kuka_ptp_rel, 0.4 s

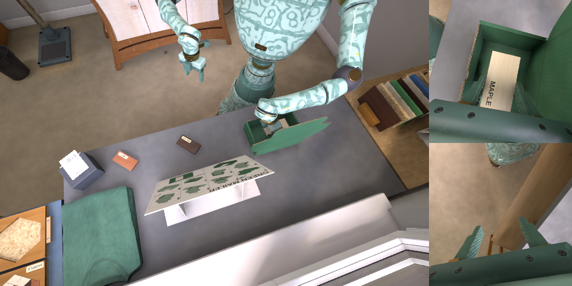R joints 52 46 -60 114 103 -120 102, 406 -221 136, 0 0 -100, 6 100 0, 70. L joints 67 26 -80 76 120 -137 57, 449 223 95, -32 31 -89, 70 71 0, 54. Torso joints 391. Base. Camera 925 161 872, -33 -17 -93, -47 88 0

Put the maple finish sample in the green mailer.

L: PTP_REL {A1 -7.48, A2 -4.93, A3 4.64, A4 -10.39, A5 -13.84, A6 7.10, A7 -10.49}
L: GRIP(44.0)
